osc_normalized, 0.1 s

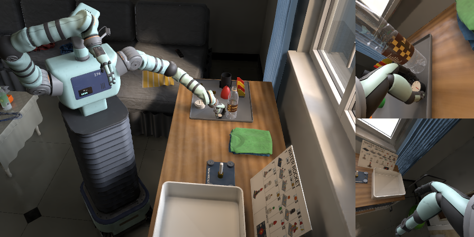R 405 -10 643, 0 0 -100, 100 0 0, 81, tips 13 -10 103, 18 89 104, 3 90 105. L 247 705 22, 0 0 -100, 3 -100 0, 25, tips 13 -21 104, 17 -58 105, 3 -59 105. Base. Camera 1388 -305 1242, -66 40 -63, 54 84 -2

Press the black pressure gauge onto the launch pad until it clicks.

[0.000, 0.000, 0.000, 0.000, 0.000, 0.000, -1.00, 0.000, 0.000, 0.000, 0.000, 0.000, 0.000, 0.000, 0.000, 0.000, 0.000, 0.000, 0.000, 0.000, 0.000, 0.000, 0.76, 0.000, 0.000, 0.000, 0.000, 0.000, 0.000, 0.000, 0.000, 0.000, 0.000, 0.000, 0.000]
